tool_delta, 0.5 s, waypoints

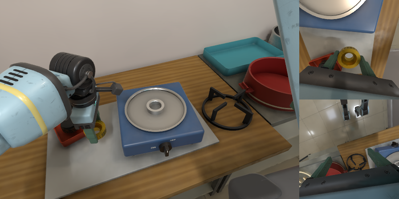R 348 281 286, 0 100 0, -97 0 -24, 110. L -172 442 344, 0 100 0, 6 0 -100, 61. Base. Camera 1351, -2 69 73, 100 3 0

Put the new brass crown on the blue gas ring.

R500500500 L648432458500500500490 B500500500
